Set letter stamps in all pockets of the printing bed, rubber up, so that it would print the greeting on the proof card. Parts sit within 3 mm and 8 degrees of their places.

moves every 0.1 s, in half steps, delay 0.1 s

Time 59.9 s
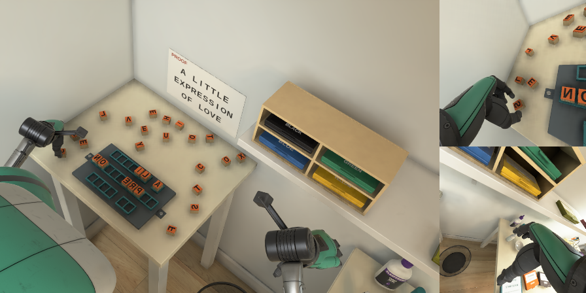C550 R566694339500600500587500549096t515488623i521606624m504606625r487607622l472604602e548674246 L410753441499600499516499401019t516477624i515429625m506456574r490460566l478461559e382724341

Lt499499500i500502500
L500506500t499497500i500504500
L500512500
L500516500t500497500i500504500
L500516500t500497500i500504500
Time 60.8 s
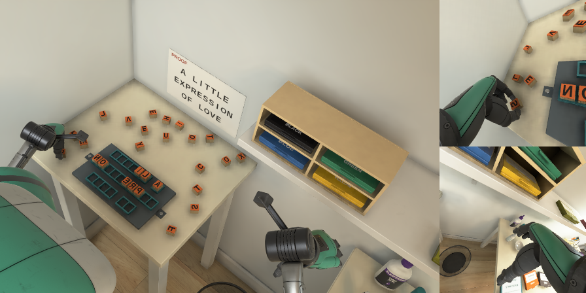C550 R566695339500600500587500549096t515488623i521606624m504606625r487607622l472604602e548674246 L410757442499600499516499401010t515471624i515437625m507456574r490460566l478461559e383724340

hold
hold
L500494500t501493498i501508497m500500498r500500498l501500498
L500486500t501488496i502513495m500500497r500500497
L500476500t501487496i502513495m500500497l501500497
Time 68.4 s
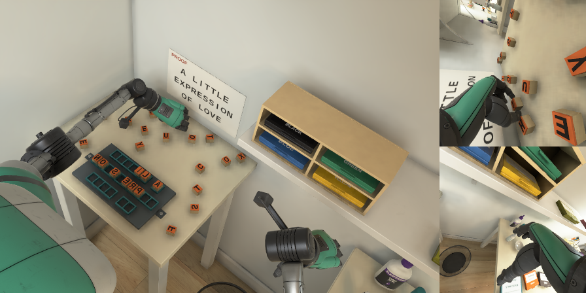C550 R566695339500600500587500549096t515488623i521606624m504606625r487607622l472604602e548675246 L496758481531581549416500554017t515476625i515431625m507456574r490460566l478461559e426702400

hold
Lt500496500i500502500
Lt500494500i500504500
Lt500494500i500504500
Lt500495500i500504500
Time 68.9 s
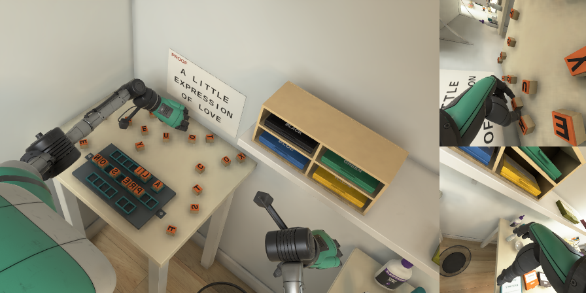C550 R566695339500600500587500549096t515488623i521606624m504606625r487607622l472604602e548675246 L496758481531581549416500553012t515472625i515433625m507456574r490460566l478461559e426702400

Lt500499500i500501500
Lt501495498i501505498
L500494500t501489497i501511497m500500497r500500497l501499498
L500486500t502486495i502514496
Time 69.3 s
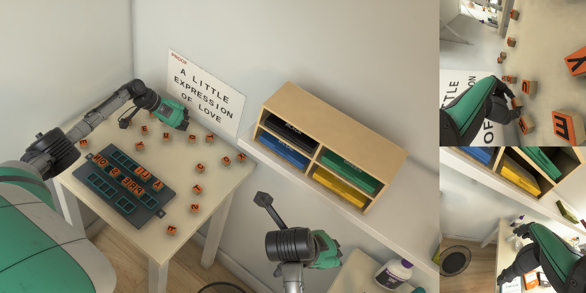C550 R566695339500600500587500549096t515488623i521606624m504606625r487607622l472604602e548675246 L496758481531581549416500554009t515470624i515435625m507456573r490460565l479461559e426702400

L500476500m500500497r500500497l501499497
L497468498t501486496m500500497r500500497
L491464489500492500500m500500497r500500497l500500498
L481466478499482502500m500500497r500500497l500500498
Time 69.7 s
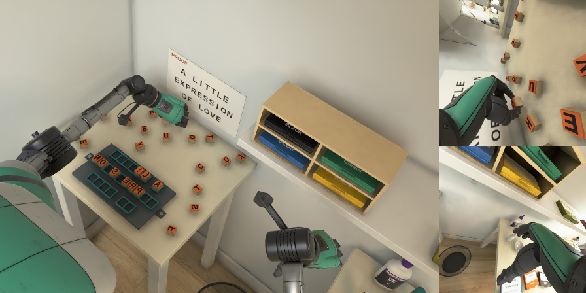C550 R566695339500600500587500549096t515488623i521606624m504606625r487607622l472604602e548674246 L495752480530581550414500552008t515469624i515435625m507456569r490460561l479460556e421702400

L468474459499470502500m500500497r500500497l500500498e405528469
L458478445500460500500e398536450
L448484431498448499500t501487496m500500497r500499497l500499498e399544432
L435490417498434499500e407548413
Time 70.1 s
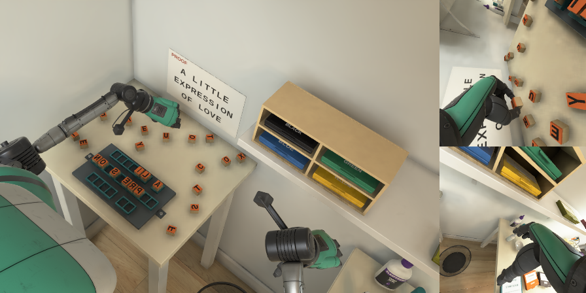C550 R566694339500600500587500549096t515488623i521606624m504606625r487607622l472604602e548674246 L487747470515582556404499527008t515469624i515435625m507456566r490460558l479460553e401709391

L424498405500424500500m500500497l500499498e426560392
L419496402502418501500e454568375
L416498402502416501500m500499498r499499499l500499499e485570369
L414498403500414500500e508564370
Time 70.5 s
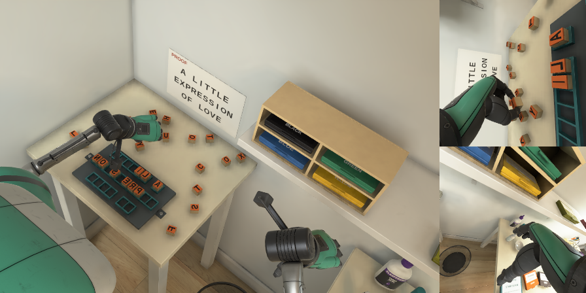C550 R566694339500600500587500549096t515488623i521606624m504606625r487607622l472604602e548674246 L469747450483581556404499472008t515469624i515435625m507456563r490459557l478459551e390722366

L416502407500416500500
L425504415499424502500r500498499
L441508431498438503500e514516432
L460510451498458503500e507506461
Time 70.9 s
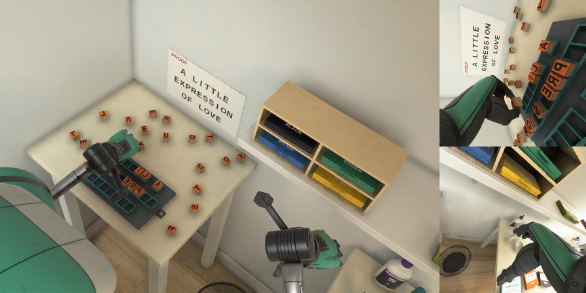C550 R566694339500600500587500549096t515488623i521606624m504606625r487607622l472604602e548675246 L452747433458581541431500428009t515469624i515435625m507455562r490457556l478458551e393729345

L476508472499474502500e506504477
hold
hold
L503502499499500502500
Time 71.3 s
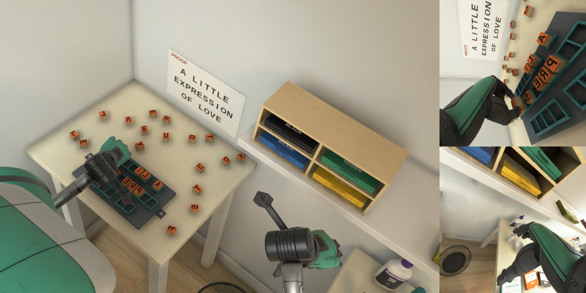C550 R566695339500600500587500549096t515488623i521606624m504606625r487607622l472604602e548675246 L449748429453581535440500420009t515469624i515435625m507455562r490457555l478458551e393730342

hold
L501502498499498502500
L501506498499496502500e497498508
L501510498e493496510
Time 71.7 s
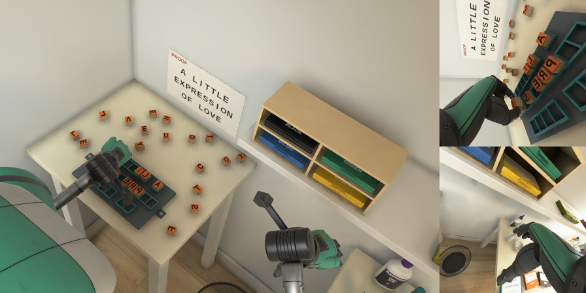C550 R566694339500600500587500549096t515488623i521606624m504606625r487607622l472604602e548674246 L449749429452581534441499419009t515469624i515435625m507455562r490457555l478458551e393730343

L498510499500498500500e492496504
L498512499
L500510500
L501512498
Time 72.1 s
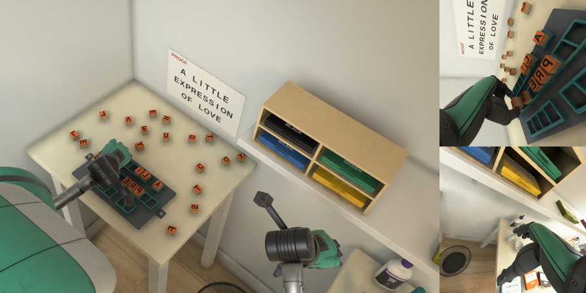C550 R566695339500600500587500549096t515488623i521606624m504606625r487607622l472604602e548674246 L449751429451581534442499419009t515469624i515435625m507455562r490457555l478458551e392729343

L501510498
L500510500
L500510500
L500512500
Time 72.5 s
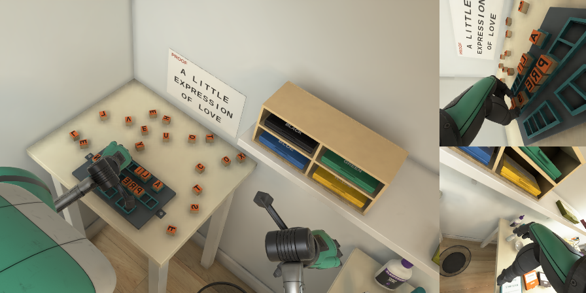C550 R566695339500600500587500549096t515488623i521606624m504606625r487607622l472604602e548674246 L449753429451580534442499419009t515469624i515435625m507455562r490457555l478458551e392729342

L500512500e491496506
L500510500e488494511
Le492496509
hold
